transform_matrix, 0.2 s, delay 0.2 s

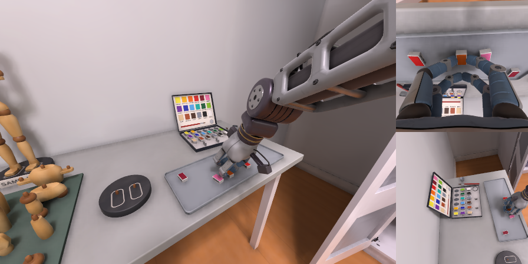R 659 243 27, 28 33 -90, -77 64 0, 13, tips 18 -14 146, 18 14 146, -18 5 142, -18 -5 142. Base. Head 18 24. Camera 300 219 303, 87 29 -40, 31 -95 0
matrix: -0.579 -0.768 0.276 0.659 -0.695 0.641 0.327 0.243 -0.428 -0.003 -0.904 0.027; gripper: 0.013; thumb: 0.018 -0.014 0.146; index: 0.018 0.014 0.146; middle: -0.018 0.005 0.142; ring: -0.018 -0.005 0.142
base: 0.000 0.000 0.000
head: 0.318 0.413

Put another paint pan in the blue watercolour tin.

matrix: -0.577 -0.768 0.279 0.687 -0.695 0.641 0.327 0.261 -0.430 -0.005 -0.903 0.064; gripper: 0.000; thumb: 0.018 -0.010 0.144; index: 0.018 0.005 0.143; middle: -0.018 0.006 0.144; ring: -0.018 -0.007 0.143
